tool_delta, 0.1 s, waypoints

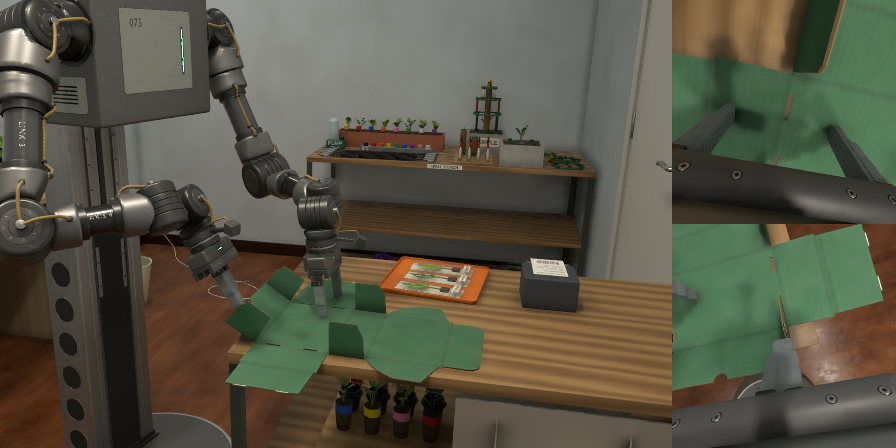R -189 502 1195, 48 87 -13, -27 1 -96, 0. L -3 574 1366, 15 99 -5, -28 0 -96, 109. Base. Camera 1350, 0 28 96, 100 -2 0

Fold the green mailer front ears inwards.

R552500528499501501501 L496497514500499500501 B500500501
